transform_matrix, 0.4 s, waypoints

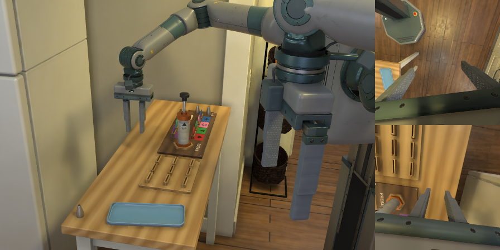R 580 -407 906, -1 0 -100, 95 -31 -1, 40. L 352 434 1214, 0 0 -100, 0 100 0, 128. Base. Camera 564 932 1548, -12 -90 -42, -99 11 3
right matrix: 0.308 0.951 -0.010 0.580 0.951 -0.308 0.003 -0.407 0.000 -0.011 -1.000 0.906; gripper: 0.040
left matrix: -1.000 0.000 -0.002 0.352 0.000 1.000 0.000 0.434 0.002 0.000 -1.000 1.214; gripper: 0.128
base: 0.000 0.000 0.000

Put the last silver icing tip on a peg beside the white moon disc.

right matrix: 0.306 0.952 -0.004 0.650 0.952 -0.306 0.006 -0.255 0.004 -0.006 -1.000 0.907
left matrix: -1.000 0.000 -0.001 0.352 0.000 1.000 -0.001 0.434 0.001 -0.001 -1.000 1.214
